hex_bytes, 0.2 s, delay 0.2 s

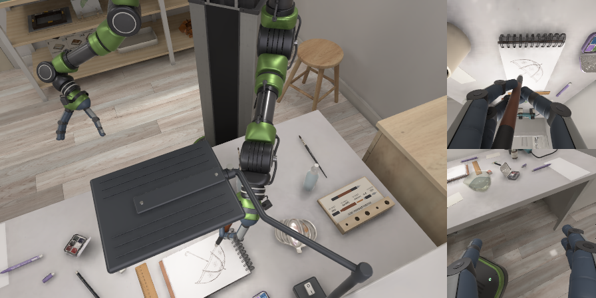R -527 828 702, 7 67 -74, -100 3 -7, 126, tips 0 -75 146, 12 74 147, -12 74 147. L -14 802 321, -47 85 -24, 36 -6 -93, 0, tips 0 6 144, 12 -15 146, -12 1 143. Base. Camera 922, -2 80 60, 100 3 0

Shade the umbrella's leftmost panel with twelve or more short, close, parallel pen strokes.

80080080080080080000080080080080080080080080080086988483F800800800FED800800800800800800800800800800800800
